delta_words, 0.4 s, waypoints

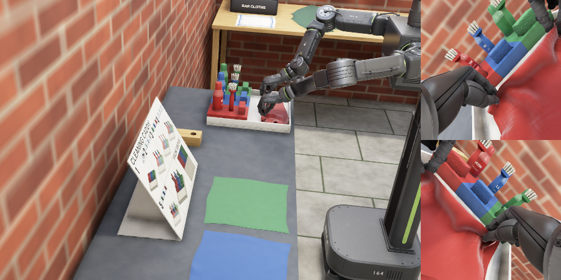R 290 947 2064, -27 96 3, -96 -27 -4, 0, tips 13 35 106, 21 42 106, 6 45 108, -9 36 47, -18 35 43. L 266 947 1892, -28 96 3, 92 27 -28, 0, tips 12 -30 106, 19 -41 105, 6 -41 106, -8 -36 47, -18 -36 43. Base. Camera 996, 2 50 87, 100 -4 0

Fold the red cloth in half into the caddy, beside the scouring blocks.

R left 25 down 15 away 3 tipleft 4t504537482i494484492m497481489r500500500l501499501 L left 25 down 15 away 3 tipaway 1 tipleft 4t505465482i496515492m498516490r500501500l501501500 B500500500
